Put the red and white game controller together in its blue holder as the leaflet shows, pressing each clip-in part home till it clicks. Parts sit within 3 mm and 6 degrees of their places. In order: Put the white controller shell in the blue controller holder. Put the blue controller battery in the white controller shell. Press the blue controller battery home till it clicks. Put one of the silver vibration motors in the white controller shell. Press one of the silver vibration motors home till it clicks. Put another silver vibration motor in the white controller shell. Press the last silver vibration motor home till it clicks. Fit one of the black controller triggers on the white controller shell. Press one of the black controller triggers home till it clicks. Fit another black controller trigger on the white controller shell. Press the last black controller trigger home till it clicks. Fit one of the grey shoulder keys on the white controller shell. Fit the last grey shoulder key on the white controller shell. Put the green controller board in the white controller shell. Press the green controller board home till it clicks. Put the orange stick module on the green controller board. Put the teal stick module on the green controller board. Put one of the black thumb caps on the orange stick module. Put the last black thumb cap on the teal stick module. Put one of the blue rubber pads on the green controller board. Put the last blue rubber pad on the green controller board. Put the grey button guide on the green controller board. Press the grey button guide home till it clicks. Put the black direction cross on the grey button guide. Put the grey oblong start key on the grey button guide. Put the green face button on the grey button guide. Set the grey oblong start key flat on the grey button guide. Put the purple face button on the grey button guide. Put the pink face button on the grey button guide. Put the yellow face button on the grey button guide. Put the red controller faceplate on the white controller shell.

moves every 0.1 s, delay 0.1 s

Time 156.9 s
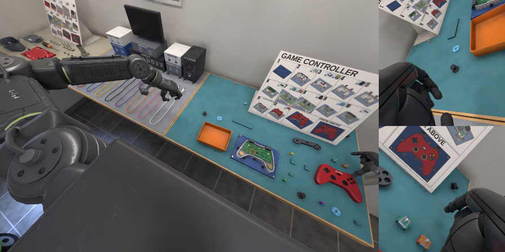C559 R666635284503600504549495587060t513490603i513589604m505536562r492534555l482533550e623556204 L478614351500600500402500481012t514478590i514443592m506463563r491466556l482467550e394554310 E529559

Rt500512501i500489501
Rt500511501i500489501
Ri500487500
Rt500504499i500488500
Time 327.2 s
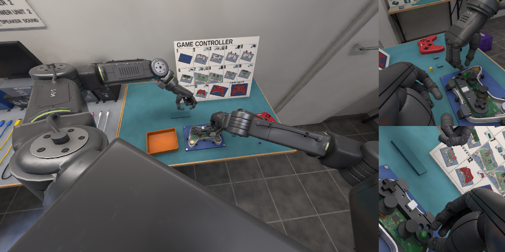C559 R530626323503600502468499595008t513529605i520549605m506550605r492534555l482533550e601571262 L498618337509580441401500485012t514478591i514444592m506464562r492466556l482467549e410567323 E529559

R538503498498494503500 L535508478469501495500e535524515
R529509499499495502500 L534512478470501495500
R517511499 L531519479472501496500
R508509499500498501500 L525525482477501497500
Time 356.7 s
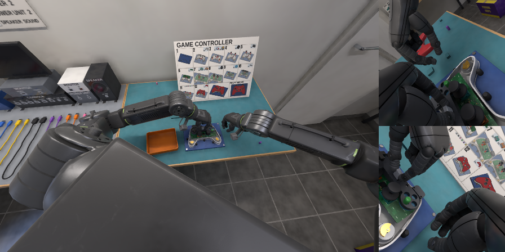C559 R541630323500600500462500593008t513529605i520549605m506550605r492534555l482533550e607570254 L514633325505600501401505487001t513471604i513451606m506463554r491465548l482465544e417601309 E529559

L500503498
L500503499
hold
hold
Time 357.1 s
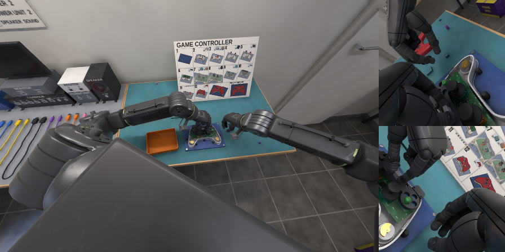C559 R541630323500600500462500593008t513529605i520549605m506550605r492534555l482533550e607570255 L514633325505600501401505487001t513471604i513451606m506463554r491465548l482465544e417601308 E529559

L500499499
hold
hold
hold
Lt500493499
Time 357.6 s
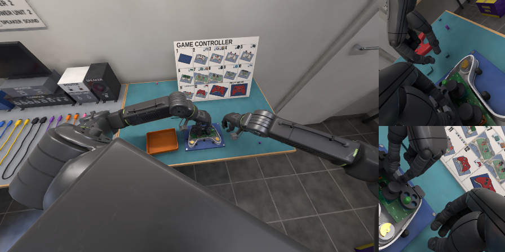C559 R541630323500600500462500593008t513529605i520549605m506550605r492534555l482533550e607570254 L514633325505600500401505487001t513471604i513451606m506463554r491465548l482465544e417601308 E529559

hold
Lt500496499i501505498
Lt500500499i500500501
Lt500501499i500499500
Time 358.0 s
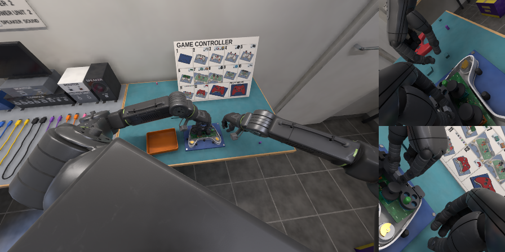C559 R541630323500600500462500593008t513529605i520549605m506550605r492534555l482533550e607570254 L514633325505600500401505487002t513471605i513451606m506463554r491465548l482465544e417601308 E529559

Lt501502500i500499500
Li500498499
Lt500503500i499497499
Lt500506500i500494499m500501502r500500502l500500501
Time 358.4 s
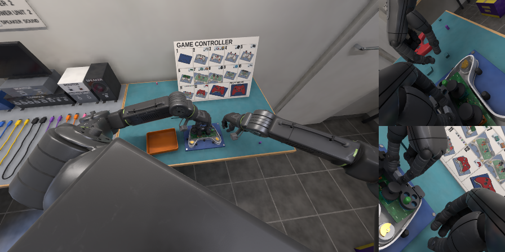C559 R541630323500600500462500593008t513529605i520549605m506550605r492534555l482533550e607570254 L514633325505600500401505488005t513473604i513449606m506463554r491465548l482465544e417601308 E529559

Lt500507500i500496500m500502504l500502504
Lt500505500m500500506r500501505
Ll500501502
Lm499500502r500501504l500500501
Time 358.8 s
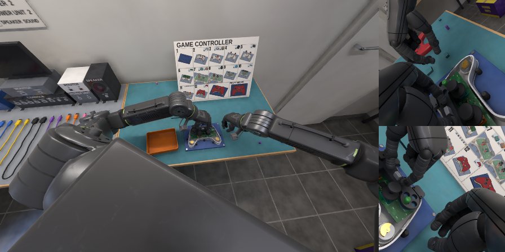C559 R541630323500600500462500593008t513529605i520549605m506550605r492534555l482533550e607570254 L514633325505600500401505488012t513479604i513444606m506464558r492466552l482467547e417601308 E529559

Lt499501501m499500502r500500502l501500501
L500499499r500500502
Lm500500502r500500501l500500501
Ll500500501
Lm500499501l500500502
Lm500499501
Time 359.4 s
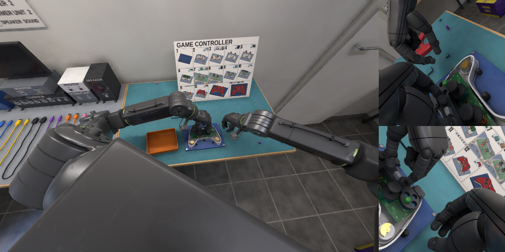C559 R541630323500600500462500593008t513529605i520549605m506550605r492534555l482533550e607570254 L514633325505600500401505487013t513479605i513444606m505463562r492466556l482467550e417601309 E529559

hold
R501499499t500498500i500502500m500502500 L500499499
R506499497t500496500i500505500m500505500 L500496499t499500499
R514499495 L499490499
R528500490 L497479502500498500500t500499500
R543500485 L493469506500495500500t501498500
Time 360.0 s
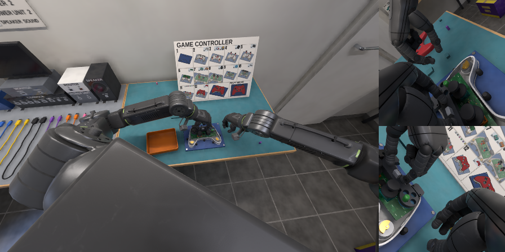C559 R543630322500600500462500593016t513526605i520554605m506554605r492534555l482533550e610570251 L514631325505600500401505487013t512479604i513444606m505463562r492466556l482467550e417600309 E529559

R558500481 L483466518500488501500
R569499478e526481452 L472469530500481501500
R569500478 L461479541500474501500t500499500
R564502479 L456487547500470501500
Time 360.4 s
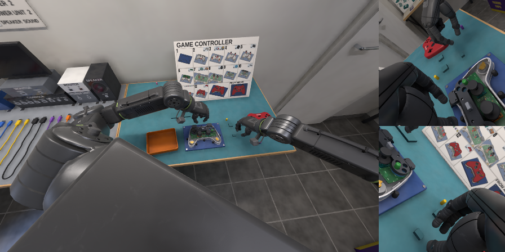C559 R562630316500600500462500592017t513525605i520554605m506555605r492534555l482533550e618565236 L508621332504600501404504473011t513478604i513444606m505463562r492466556l482467550e411593311 E529559

R553505483 L453493550500468501500
R543507486 L452496552500468501500
R529509491 L451497552500467501500
R518509494 L451497553500467501500
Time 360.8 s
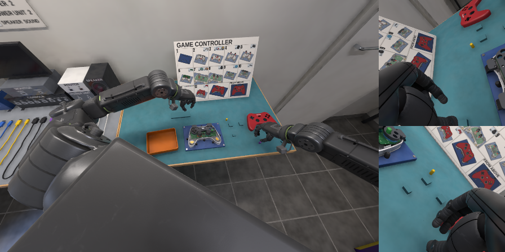C559 R580632311500600501462499592017t513525605i520554605m506555605r492534555l482533550e621563226 L493619349503600501419503441011t513477604i513444606m505463562r492466556l482467550e402586308 E529559

R508507497 L450497553500467501500
R503503498 L450497553500467501500
L450497552500467501500
L451497552500467501500
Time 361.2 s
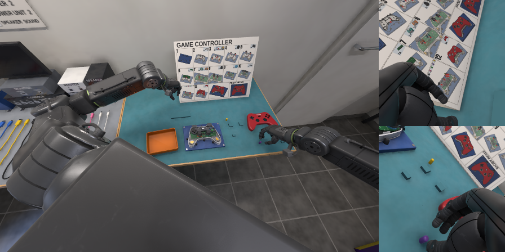C559 R583634310500600500462500593017t513525605i520554605m506555605r492534555l482533550e621563225 L477618366502600501446502416011t513477604i513444606m505463562r492466556l482467550e399581307 E529559

L451497552500467501500
L451497551500467501500
L454498548500469501500e511499513
L458500544500471501500e513500514
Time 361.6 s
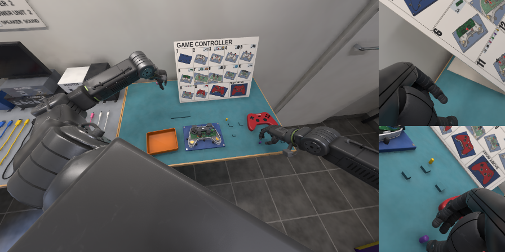C559 R583634310500600500462500593017t513525605i520554605m506555605r492534555l482533550e621563225 L461617384501600501481501402011t513477604i513444606m505463562r492466556l482467550e401582309 E529559

L465502537500476501500e514502514
L472505529500480501500
L481507520500487501500
L488508511500492501500
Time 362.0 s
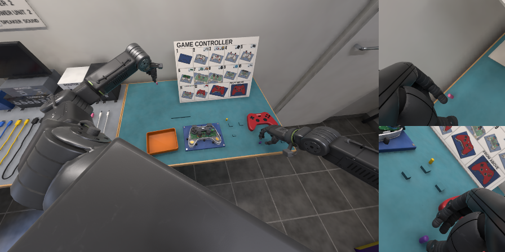C559 R583634310500600500462500593017t513525605i520554605m506555605r492534555l482533550e621563225 L450618396501600500507500400011t513477604i513444606m505463562r492466556l482467550e405582313 E529559

L494506505
hold
hold
hold
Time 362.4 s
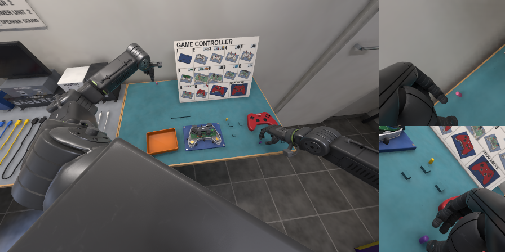C559 R583634310500600500462500593017t513525605i520554605m506555605r492534555l482533550e621563225 L447619398500600500512500401011t513477604i513444606m505463562r492466556l482467550e406583313 E529559

L500500499
hold
Lt500501501i500499500
Lt500508502i500490502m499500510
Lt500519501i502479501m499491527
Lt500528499i505473499m499467540
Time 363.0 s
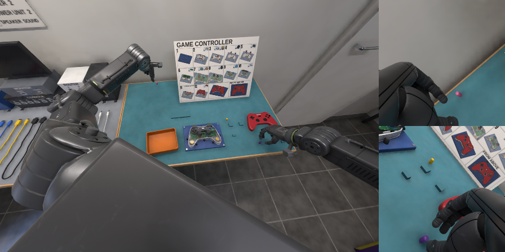C559 R583634310500600500462500593017t513525605i520554605m506555605r492534555l482533550e621563225 L447620398500600500512500401018t513482606i513438607m505464568r492466556l482467550e406583313 E529559

Lt500526497i505478497m500450531
Li505487497m501462515
Lm501477501
Lm501490499
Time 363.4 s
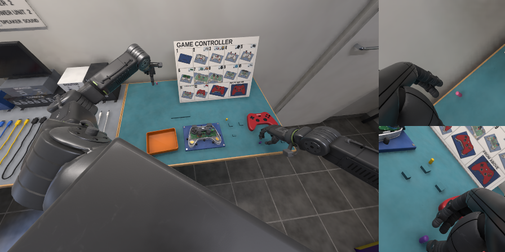C559 R583634310500600500462500593017t513525605i520554605m506555605r492534555l482533550e621563225 L447620398500600500512500401080t513509604i519413605m505418606r492466556l482467550e406583313 E529559

hold
R499502499 Lt500495501i500505500m500508500
R499506500 Lt500489501i500511500m500513500
R499511500 Lt500486501i500510500m500513500
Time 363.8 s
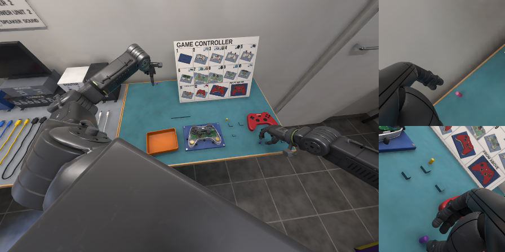C559 R583634310500600500462500593017t513525605i520554605m506555605r492534555l482533550e621563226 L447620398500600500512500401079t513508604i520417606m505416605r492466556l482467550e406583313 E529559

R499516500 Lt500487500m500512500
R499517499 Lt500488500i500507499m500512500
R499514499 Lt500487500i500511500m500512500
R499509499 Lt500488500i500511500m500512500
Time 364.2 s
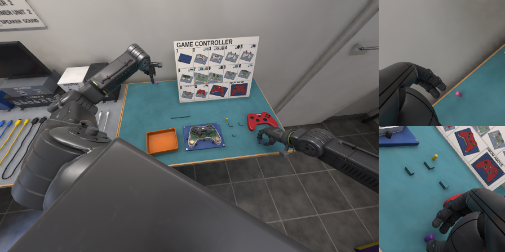C559 R582639311500600500462500592017t513525605i520554605m506555605r492534555l482533550e620566227 L447620398500600500512500401049t513492604i520428605m505432605r492466556l482467550e406583313 E529559

Lt500489500i500512500m500512500
R500501499 Lt500490500i500512500m500505500
Lt500497500i500506500m500504500
Lt500497500i500505500m500502500
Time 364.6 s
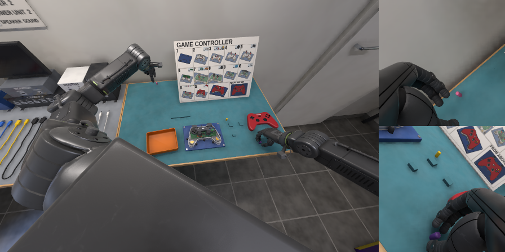C559 R582641311500600500462500593017t513525605i520554605m506555605r492534555l482533550e620567227 L447620398500600500512500401022t513478605i520443606m505444605r492466556l482467550e406583313 E529559

Lt500498499i500502499
Rt500504500i500497500m500497500 Lt500499500i500502500
Rt500506500i500495500m500495500 Lt500498500i500502500m500501500
Rt500506500i500495500m500495500 Lt500494499i500504499m500503499r500500498l500500498
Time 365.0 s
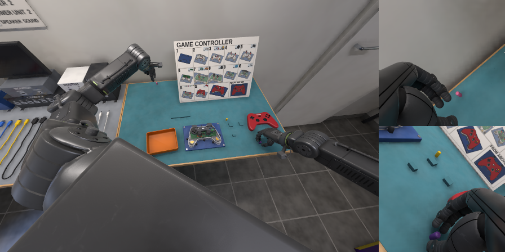C559 R582641311500600500462500593014t513527605i520553605m506553605r492534555l482533550e620567227 L447620398500600500512500401018t513477604i520446605m505446605r492466556l482467550e406583313 E529559

R501499499t500506500i500494500m500494500 Lt500499500i500501500m500501500r500500499l501500500
Rt500505500i500494500m500494500 Li500499500m500499500r500500501
Rt500506500i500494500m500494500 Lr500500501l500500501
Rt500504499i499498499m499498499
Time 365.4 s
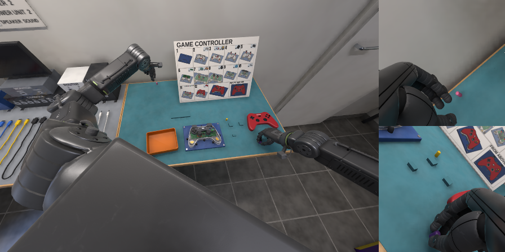C559 R582641311500600500462500593003t513532605i520547606m506547606r492534555l482533550e620567227 L447620398500600500512500401015t513475604i520447605m505446605r492466555l483467550e406583313 E529559

Rt500504498r500500499l500500499
hold
Rm500499499r500500498
Rl501500499
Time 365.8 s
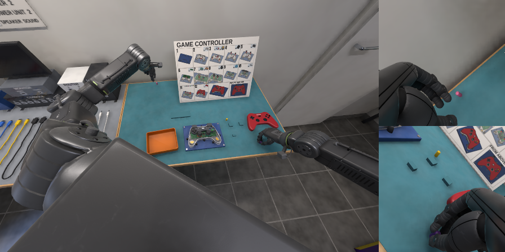C559 R583641311500600500462500593002t513532605i520547605m505547606r492534555l482533549e620567227 L447620398500600500512500401017t513476604i520446605m505446605r492466556l482467550e406583313 E529559

hold
hold
Rt500502500i500499500m500499500
Rt500500501i500499500m500499500l499500500
Rt500499500i500501500m500501500
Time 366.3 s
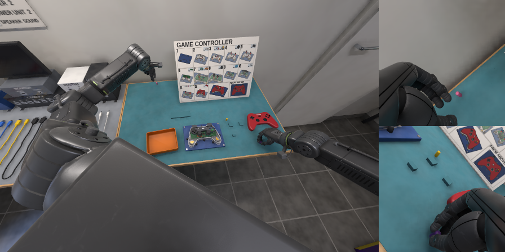C559 R583641311500600500462500593003t513532605i520547606m505548606r492534553l482533548e620567227 L447620398500600500512500401017t513476604i520446605m505446605r492466556l482467550e406583313 E529559

Rt500498500i500502500m500502500
Rt500498499i500503500m500503500
Rt500497500i500503500m500503500
Rt500494500i500505500m500505500r500500501l501500501
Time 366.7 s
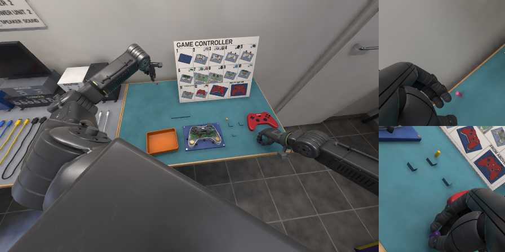C559 R583641311500600500462500593007t513530605i520549606m505550606r492534553l481533549e620567227 L447620398500600500512500401017t513476604i520446605m505446605r492466556l482467550e406583313 E529559

Rt500495500
Rr500500502
hold
Rl500500501
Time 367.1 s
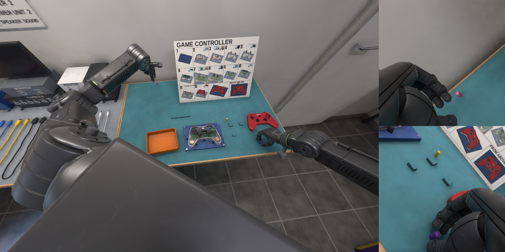C559 R583641311500600500462500593017t513525605i520554606m505554606r492534555l482533550e620567227 L447620398500600500512500401017t513476604i520446605m505446605r492466556l482467550e406583313 E529559

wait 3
R499498499
R499496499
R500492499
R500488498
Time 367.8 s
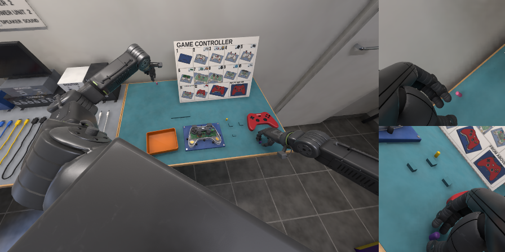C559 R582640311500600500462500593017t513525605i520554606m505554606r492534555l482533550e620566227 L447620398500600500512500401017t513476604i520446605m505446605r492466556l482467550e406583313 E529559

R500485498e502489499
R499485498e501491501
R500487499
R500491499
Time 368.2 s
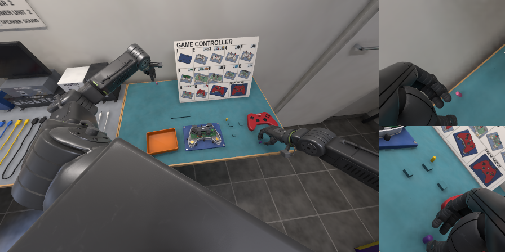C559 R582635311500600500462500593017t513525605i520554606m505554606r492534555l482533550e621563226 L447620398500600500512500401017t513476604i520446605m505446605r492466556l482467550e406583313 E529559

R500494499
hold
hold
R500499499
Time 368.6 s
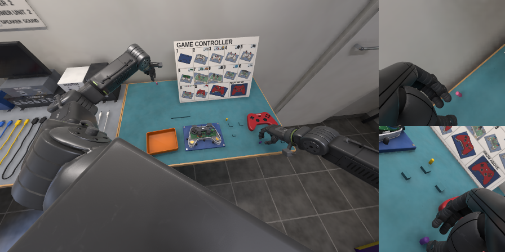C559 R582634311500600500462500593017t513525605i520554606m505554606r492534555l482533550e621563226 L447620398500600500512500401017t513476604i520446605m505446605r492466556l482467550e406583313 E529559

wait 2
R500504499
R500509499
R500514499
R500517500
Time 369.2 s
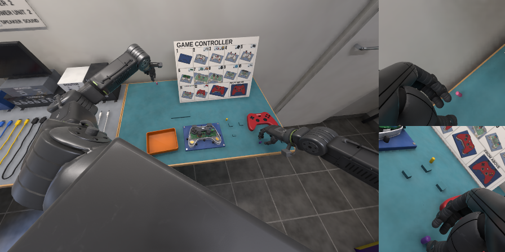C559 R583636311500600500462500593017t513525605i520554606m505554606r492534555l482533550e621564226 L447620398500600500512500401017t513476604i520446605m505446605r492466556l482467550e406583313 E529559

R500515499
R500511499
R500506499
hold
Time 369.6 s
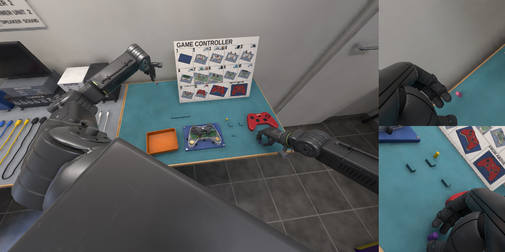C559 R582641311500600500462500592017t513525605i520554606m505554606r492534555l482533550e620566227 L447620398500600500512500401017t513476604i520446605m505446605r492466556l482467550e406583313 E529559

hold
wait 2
Rt500506500i500494500m500494500
hold
Rt500506499i500493499m500494499
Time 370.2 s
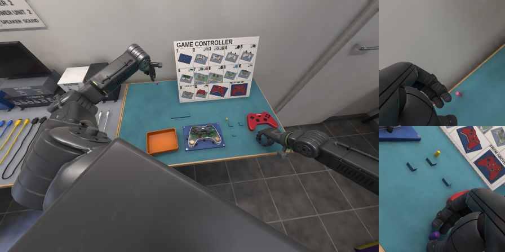C559 R583641311500600500462500593011t513527605i520551606m505551606r492534555l482533550e620566227 L447620398500600500512500401017t513476604i520446605m505446605r492466556l482467550e406583313 E529559

Rt500506499i500493499m500494499
Rt500505500i500494500m500494500
Rt500499500m500499500
Rt500501499i499500499m500500499r500500499l500500499
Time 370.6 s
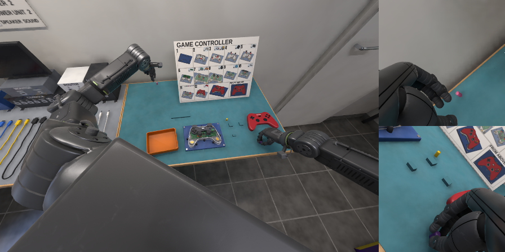C559 R583641311500600500462500593002t512531605i521545606m505546606r492534555l482533550e620566227 L447620398500600500512500401017t513476604i520446605m505446605r492466556l482467550e406583313 E529559

R500500498i499501499
Rt501506499i499499499m500497499r500501498l500500498
hold
hold
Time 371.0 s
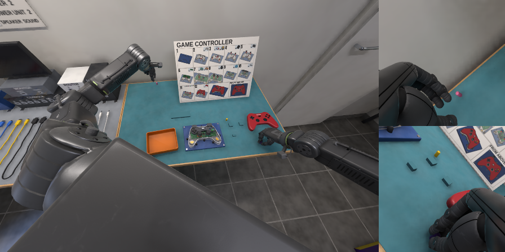C559 R583641311500600500462500593002t512530605i519543606m505546605r492534554l482533549e620566227 L447620398500600500512500401017t513476604i520446605m505446605r492466556l482467550e406583313 E529559

hold
hold
hold
Rt501503499m500499500
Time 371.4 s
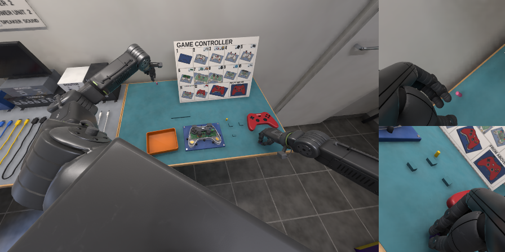C559 R583641311500600500462500593001t512530605i519543606m505546605r492534553l482533548e620566227 L447620398500600500512500401017t513476604i520446605m505446605r492466556l482467550e406583313 E529559

Rt500499500m500499500
Ri500501501m500501500
Rt500499500i500503501m500502500
Rt500499500m500503500
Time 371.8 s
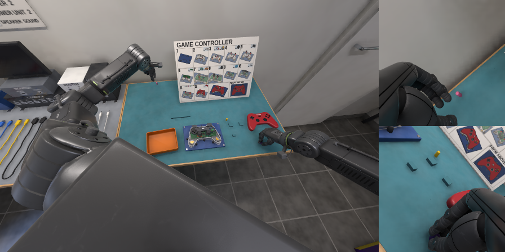C559 R583641311500600500462500593004t512528605i519543606m505546606r492534553l482533548e620566227 L447620398500600500512500401017t513476604i520446605m505446605r492466556l482467550e406583313 E529559

Rt500497500i500503501m500503500
Rt501493499i499512500m500508499r500500501l500500501
Rt501496500i500507499m500506500
Rt501498499i500508499m500504500
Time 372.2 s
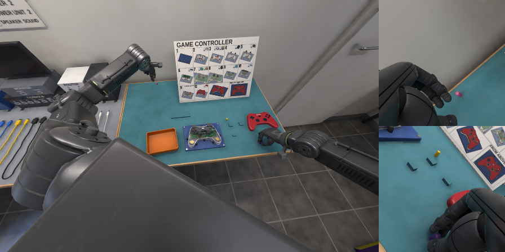C559 R583641311500600500462500593014t512524605i519550607m505552605r492534554l482533549e620566227 L447620398500600500512500401017t513476604i520446605m505446605r492466556l482467550e406583313 E529559

Rt500501500i501503499r500500501l501500501
Ri501501500
Rr500499501
hold
hold
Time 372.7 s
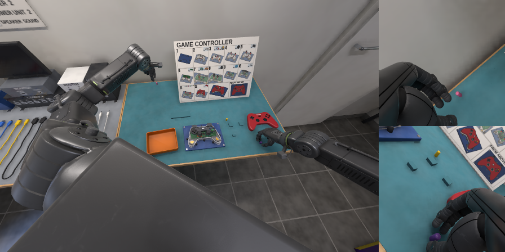C559 R583641311500600500462500593017t512524605i520554606m505554605r492534555l482533550e620566227 L447620398500600500512500401017t513476604i520446605m505446605r492466556l482467550e406583313 E529559

R500498499
R500496499
R500492499
R500488499
R500485499
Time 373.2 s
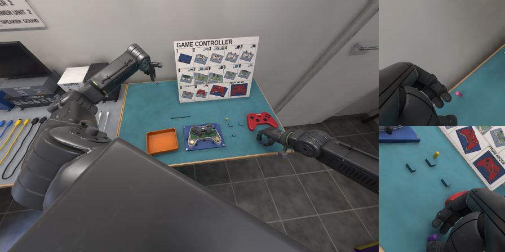C559 R583639311500600500462500593017t512524605i520554606m505554605r492533555l482533550e621565227 L447620398500600500512500401017t513476604i520446605m505446605r492466556l482467550e406583313 E529559

R499485499
R500487499
R500490499
R500493499
